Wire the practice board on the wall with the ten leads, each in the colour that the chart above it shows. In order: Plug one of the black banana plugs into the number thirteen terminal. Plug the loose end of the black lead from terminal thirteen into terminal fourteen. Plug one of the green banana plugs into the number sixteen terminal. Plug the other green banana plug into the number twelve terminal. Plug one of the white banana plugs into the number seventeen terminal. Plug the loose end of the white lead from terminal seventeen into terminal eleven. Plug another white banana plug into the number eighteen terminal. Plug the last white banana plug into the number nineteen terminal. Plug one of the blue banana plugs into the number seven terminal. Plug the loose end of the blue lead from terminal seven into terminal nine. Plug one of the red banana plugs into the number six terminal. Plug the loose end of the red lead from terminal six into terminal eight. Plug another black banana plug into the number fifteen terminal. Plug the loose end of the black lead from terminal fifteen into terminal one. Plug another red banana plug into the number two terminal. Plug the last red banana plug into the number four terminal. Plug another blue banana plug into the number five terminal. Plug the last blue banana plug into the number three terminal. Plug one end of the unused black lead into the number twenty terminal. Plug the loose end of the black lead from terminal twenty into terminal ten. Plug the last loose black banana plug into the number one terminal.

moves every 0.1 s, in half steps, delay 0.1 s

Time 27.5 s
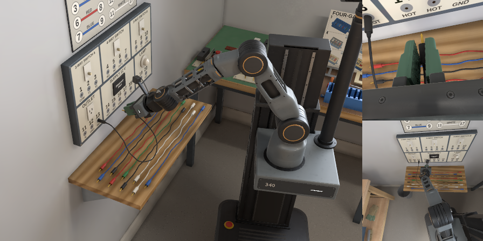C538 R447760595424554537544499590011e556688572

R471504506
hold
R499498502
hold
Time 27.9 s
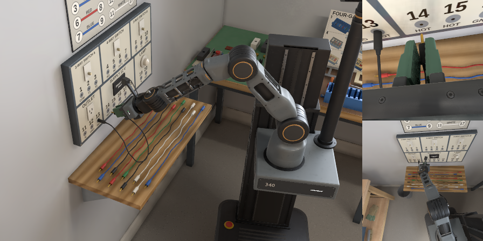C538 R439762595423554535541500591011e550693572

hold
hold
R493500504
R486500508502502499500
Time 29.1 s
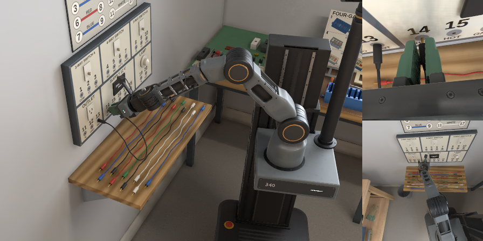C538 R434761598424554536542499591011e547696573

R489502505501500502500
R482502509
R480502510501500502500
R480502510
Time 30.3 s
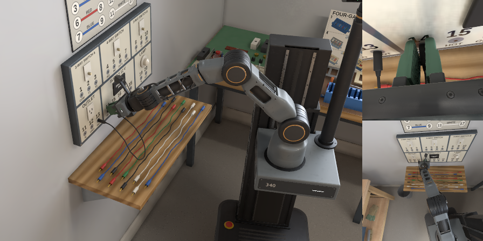C538 R432762599423553535542500591011e545698574

R501500502500502500500
R504498501
hold
hold
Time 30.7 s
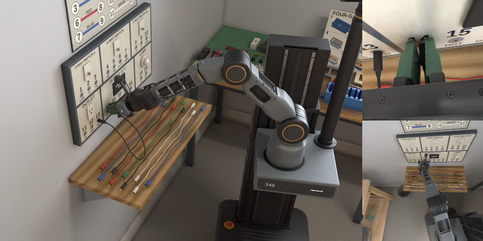C538 R432762599423553535542500591011e546697574

R505498503502500499510
R505498503502500499507
hold
hold
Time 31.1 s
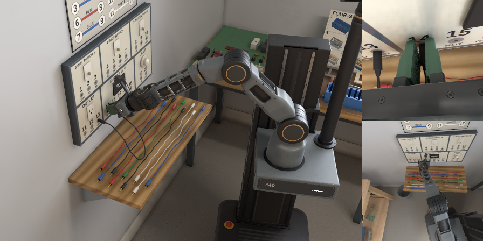C538 R432762599423553535541500591011e546697574

hold
R502500499
R503500497
R524486487
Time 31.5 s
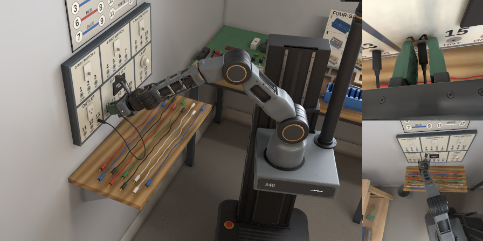C538 R432762599423553536542500591018e546697574

R545472475499498498506
R543472466499486498500
R528484459501472496512
R517494456500466494500
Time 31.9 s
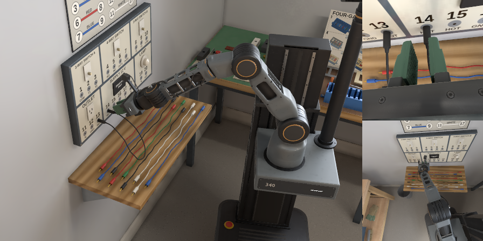C538 R440757593421554530535499594023e553691572

R515494455501464496500
R510498454501464496500
R508500452501464498500
R507502450499464498500
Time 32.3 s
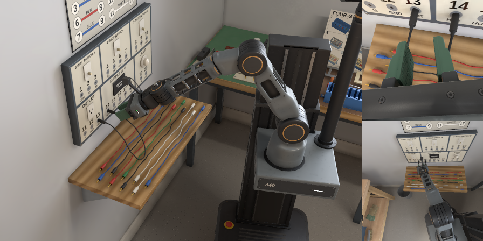C538 R443756583418557509509497600030e557687572

R507500450499464498500
R505498451500464500500
R503500451500462500500
R504504453500464500500
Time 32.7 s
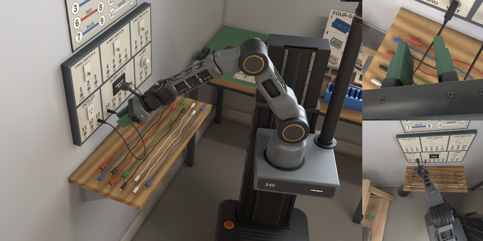C538 R444756572419557487481496598030e558687572

R505506455500464500500
R506510453500464500500
R506516455500464500500
R505520457500464500500
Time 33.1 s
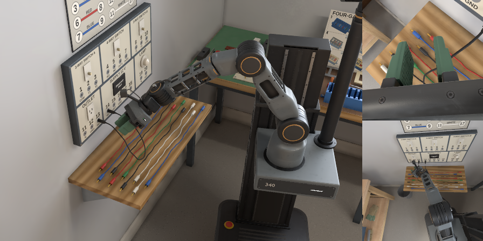C538 R445758561426558466455496589030e556688572

R507526463498464499500
R508534467498464499500
R507540473496464499500
R505542480496464499500
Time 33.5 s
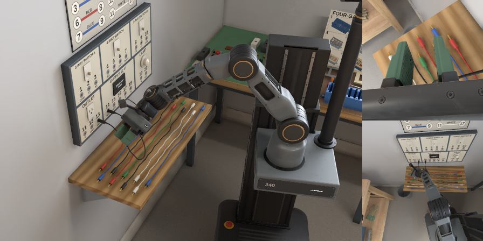C538 R446764553439558446432497574030e551692573

R505546486496464499500
R504548491494464500500
R505550495492466502500
R505560497492474502500
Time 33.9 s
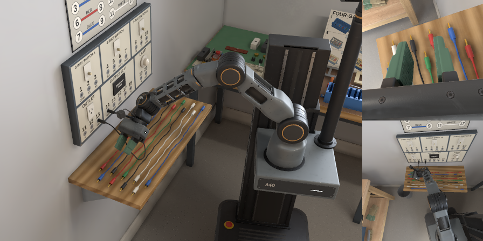C538 R447773551454556431417499555030e542702576

R504568499494482502500
R502564499498490501500
R500552500
R500528500
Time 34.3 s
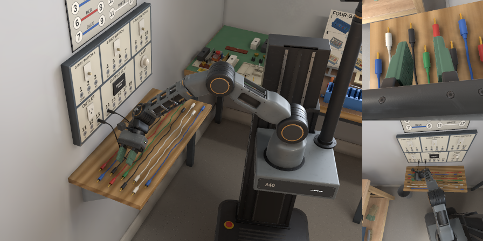C538 R448789550465553423409500542030e534713578

hold
R500500500
hold
R502504499500500500489
R504520499500502500500
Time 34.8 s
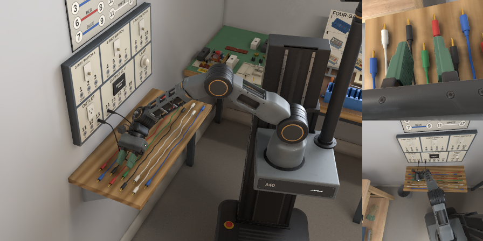C538 R448791550464553423409500542030e533715579

R504536501
R504536501
R502528499
R500520500
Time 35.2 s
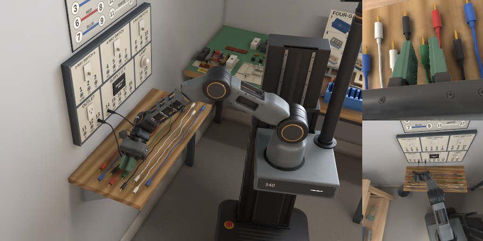C538 R448798550464553424410500543019e532717579

R500514500
R500508500
hold
hold
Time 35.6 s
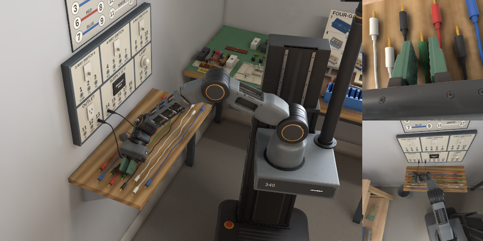C538 R448800550464553424410500543019e531719579

R500502500500500500481
hold
hold
hold
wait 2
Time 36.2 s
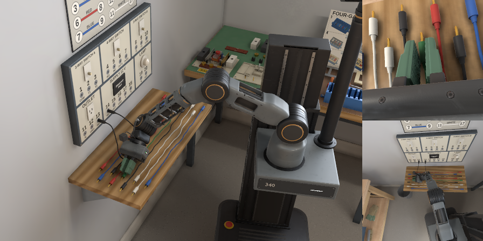C538 R448800550464553424410500543011e531720579

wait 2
R502476499
R504450499
R515432496505508497500
R529432494510518491500
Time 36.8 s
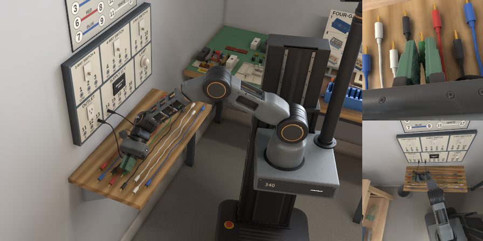C538 R449795550464553424410500543011e532716579

R545442496511524487500
R556458499512526484500
R561468502514528484500
R562472508513528486500
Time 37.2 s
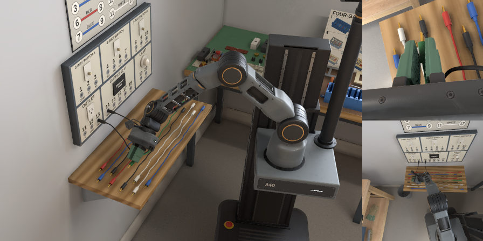C538 R458783550457562435418504558011e545698575

R559474519512530491500
R550474530512530492500
R532474541511532495500
R512476551510532499500
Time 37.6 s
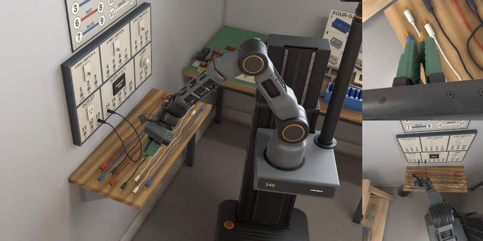C538 R470776554449571452434503575011e560686572

R499478556511532501500
R491478558509534504500
R485480560508534506500
R481482559508534506500
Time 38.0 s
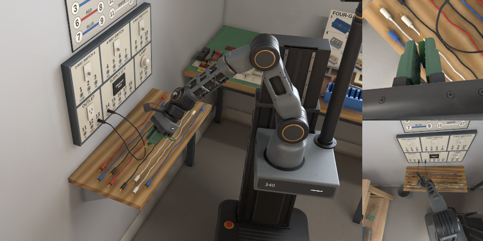C538 R471771566438573471455497589011e568681573

R481482559508534506500
R481480559508532506500
R481480559508532508500
R481480559506534509500
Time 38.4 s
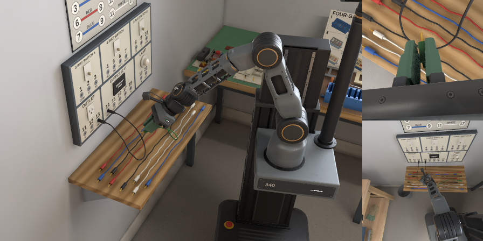C538 R467767579430571492479491597011e569681573

R481480559505534509500
R479482560505532509500
R477484560507532511500
R476486558507532511500
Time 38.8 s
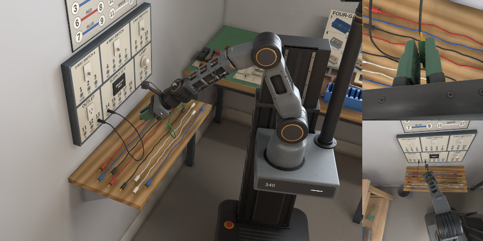C538 R463763592426566513505486599011e568681574

R472488557506532513500
R466490559506532513500
R461498554506528513500
R457506549503524512500
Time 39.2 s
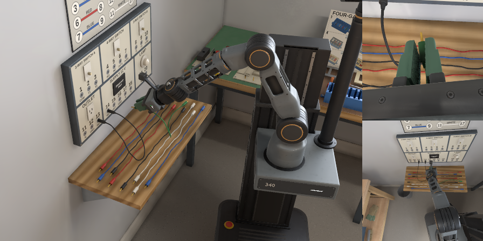C538 R457760605426558534530484594011e563684576

R457508541502514508500
R465508532
R480504518
hold
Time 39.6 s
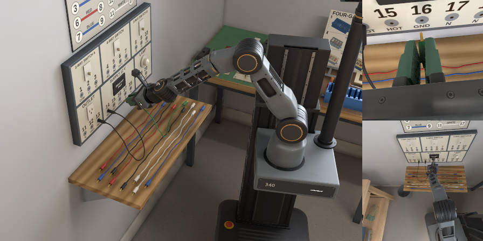C538 R448761615427553543542484590011e555690578

hold
R502500499
hold
R496500501500502500500
R490500503500504500500
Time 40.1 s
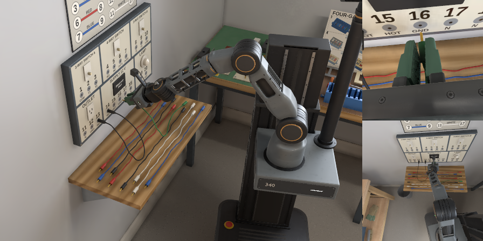C538 R448762615427553543541484590011e554690579

R489500505
R489500505
R489500505501500502500
R487500506
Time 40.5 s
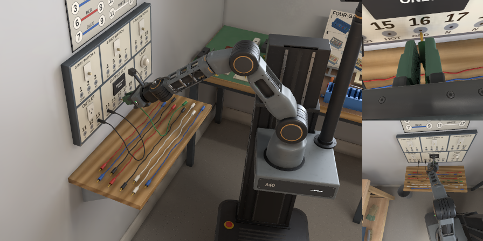C538 R446762616428553544543484589011e552692579

R491500505
hold
R496500501
hold
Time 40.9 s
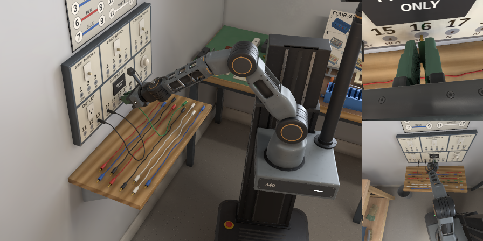C538 R444762617428553544543484589011e551692579

R494500502
R489500505
R482502509501500502500
R478502510
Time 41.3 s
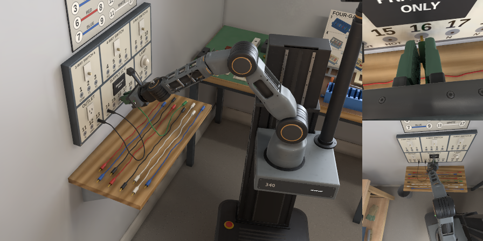C538 R444762617428553545543484589011e551693580

R480502510503500503500
R476502511
R474502511
R472502512
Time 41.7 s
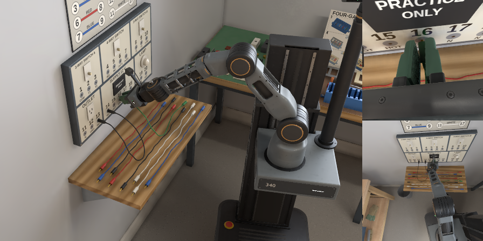C538 R442762618428552545543484589011e550694580

R478502510
hold
R480502510
R488502508501500502500
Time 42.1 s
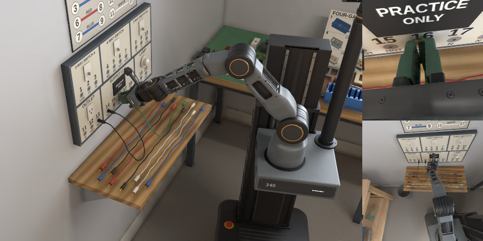C538 R441762618428552545543484589011e549695580

R497500503
R501500502500500500500
R504500499
R506500500
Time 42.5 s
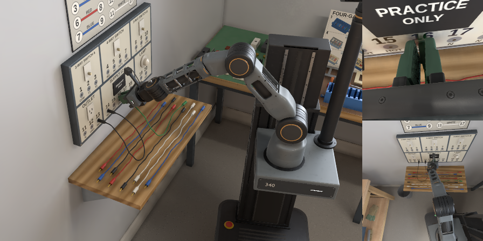C538 R441762618428553545543484589011e550694580

hold
hold
R506500500500502500510
R506500500500502500507
